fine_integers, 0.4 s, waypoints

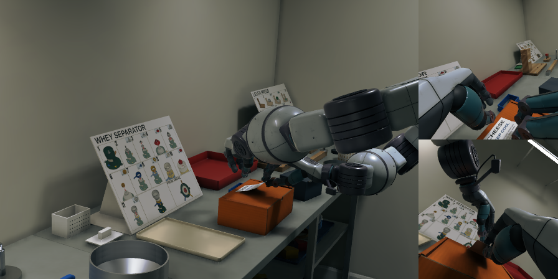R 637 108 134, 79 -4 -62, 61 -10 79, 0, tips 21 50 153, 30 66 154, 6 68 154. L 733 99 150, 6 -49 -87, -76 54 -35, 14, tips 22 -41 153, 30 -75 155, 6 -75 155. Base. Camera 165 1702 645, 38 -89 -23, -91 -40 5
63738,10786,13423,17809,15798,8312,0,2115,4974,15282,2950,6592,15414,554,6786,15412,73280,9939,15042,12365,-26153,7190,1412,2160,-4061,15320,2992,-7476,15483,595,-7550,15478,0,0,0

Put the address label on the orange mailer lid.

63028,10910,12023,17817,15817,8291,0,2053,5572,15087,2917,6189,15288,574,6542,15304,72812,9514,11242,12390,-26162,7201,1520,2131,-4117,15341,2994,-7558,15497,593,-7499,15493,-1,61,0
